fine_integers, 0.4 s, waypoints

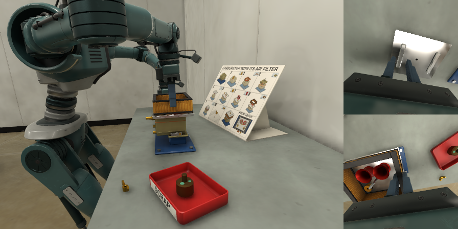R 389 -188 169, 3 1 -100, 0 -100 -1, 11. L 387 198 50, 0 -1 -100, 1 -100 1, 28. Base. Camera 342 -826 295, 6 97 -25, 100 -8 -5
38928,-18768,16906,-31359,-1,-464,1149,38679,19789,4978,31323,179,-36,2830,0,0,0

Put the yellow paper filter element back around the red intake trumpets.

38928,-18768,16106,-31339,-13,-457,931,38649,19745,5067,31322,178,-35,2830,45,-9,0
